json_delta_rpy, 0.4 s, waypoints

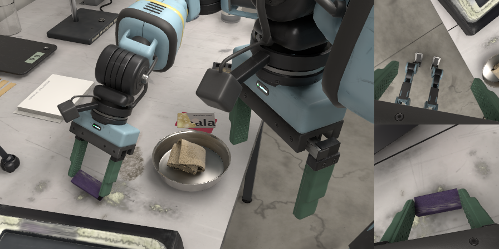R 580 -317 35, 45 18 -88, 50 -86 8, 65. L 431 -27 264, 0 0 -100, 0 -100 0, 110. Camera 647 211 567, -35 -70 -63, -90 44 1

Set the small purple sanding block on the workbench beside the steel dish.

{"right": {"position": {"x": -15.5, "y": -46.5, "z": 3.1}, "rotation": {"roll": -15.0, "pitch": 19.7, "yaw": 5.6}, "grip": 0.54}, "left": {"position": {"x": 0.0, "y": 0.1, "z": 0.0}}}
